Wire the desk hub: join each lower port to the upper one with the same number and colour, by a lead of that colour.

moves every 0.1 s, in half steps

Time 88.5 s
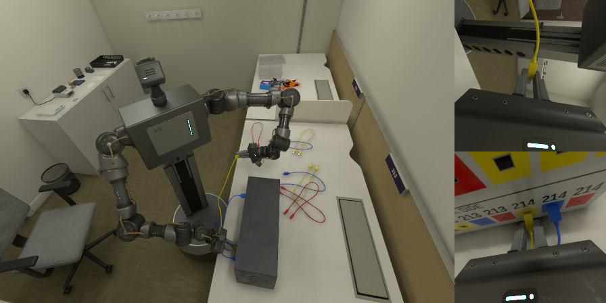C545 R486775352569571487482500402015e374720359 L494730471407529522476406523013e567658497

R524498495
R528498494
hold
hold
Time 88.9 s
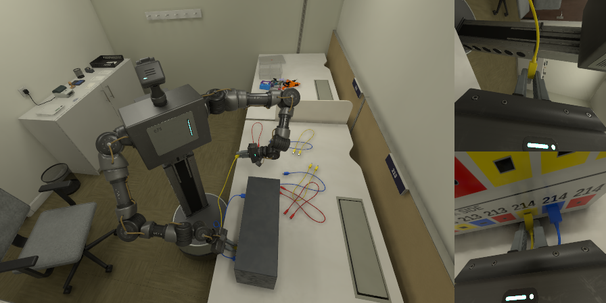C545 R487775352569571487482500402015e375719358 L494730471407529522476406523013e567658497

R526500493
R528500494
hold
hold
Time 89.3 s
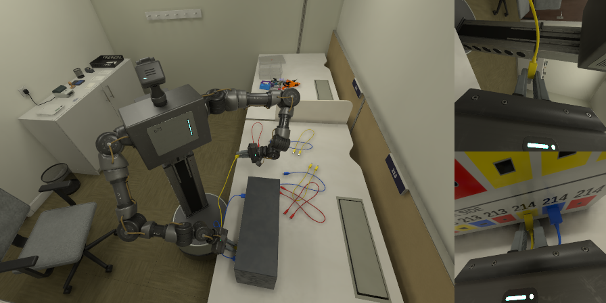C545 R487775352569571487482500402015e375719358 L494730471407529522476406523013e567658497

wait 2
R528496494499502494500
R532492493500502492500
R532490493
R532486493
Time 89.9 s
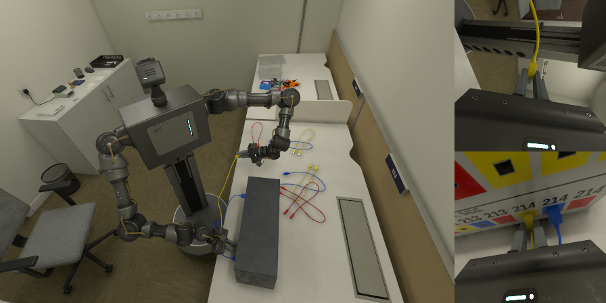C545 R487775352570571487482500402015e375719359 L494730471407529522476406523013e567658497

R532484493
R534484493
hold
R537484491
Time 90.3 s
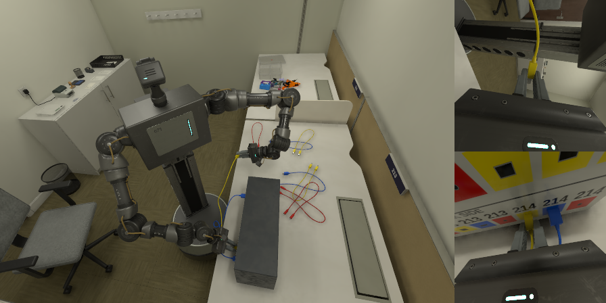C545 R488775352569572487482500402015e376719358 L494730471407529522476406523013e567658497

hold
hold
hold
R520486494498502489519
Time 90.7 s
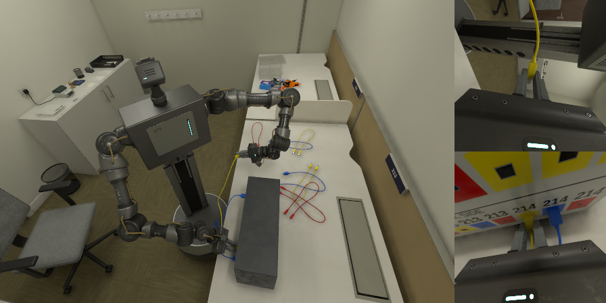C545 R488775351569572487482500402015e376719358 L494730471407529522476406523013e567658497

R507486497
R504488499
hold
R492498500
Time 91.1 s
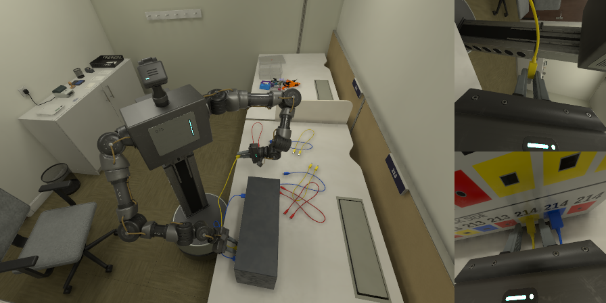C545 R489773351572569487481500402034e374720358 L495730471406528521477405523013e567658497

L496498499500502500500
R497500497 L500500498
hold
hold
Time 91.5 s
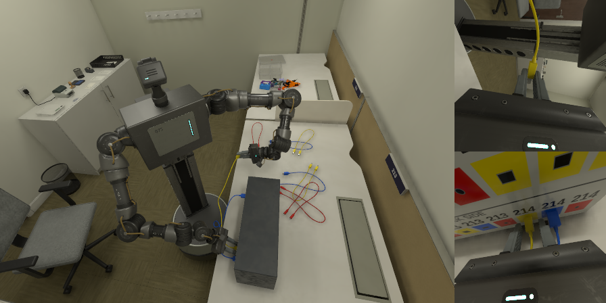C545 R488773351572568486481500402034e373720358 L495730471407528522477405523013e567658496

R500500502
R502498502 L498498502
R502500502
hold
